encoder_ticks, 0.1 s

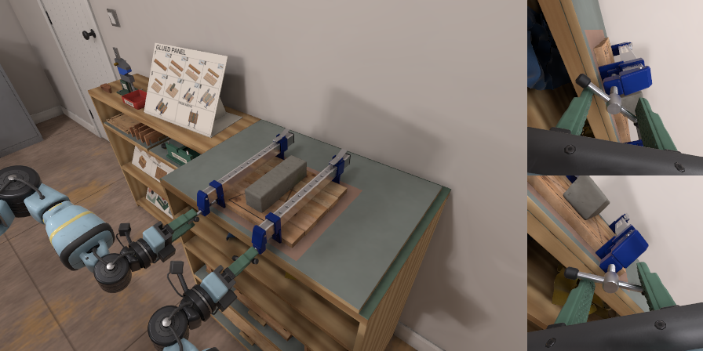R joints 96 29 -70 113 -21 -77 13, 663 -99 43, 100 0 0, 0 -46 89, 53. L joints 135 28 -116 115 -4 -86 -4, 655 100 41, 100 -1 0, 0 -45 89, 53. Torso joints 244. Base. Camera 387 -444 612, 56 56 -61, 67 -74 -6
3135,2373,1255,3335,1812,1174,2199,53,3587,2361,729,3356,2003,1070,2005,53,244,0,0,2048

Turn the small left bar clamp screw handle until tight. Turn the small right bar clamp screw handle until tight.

3046,2337,1362,3338,1783,1206,2440,53,3679,2313,625,3357,2061,1068,1770,53,244,0,0,2048
